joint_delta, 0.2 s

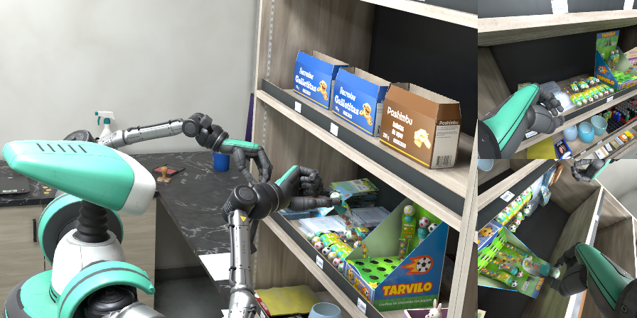R joints 99 66 -52 130 51 -60 -30, 485 -180 221, 95 -32 -3, 32 95 7, 9, tips 16 31 124, 16 64 125, 7 45 62, -10 42 56, -22 42 51. L joints -9 108 42 113 117 -45 38, 472 196 124, 20 -56 -81, -95 10 -30, 5, tips 15 -37 125, 21 -57 125, 4 -57 125, -13 -57 122, -28 -60 109. Torso joints 305. Base. Camera -201 -1465 745, 33 89 -30, 94 -33 5

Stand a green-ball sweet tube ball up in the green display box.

R496493496488493506495491t501513496i502488496m500500500r500500500l501499501 L499500500500500500500501t500500500i500500500m500500500r500500500l500500500 B500500500
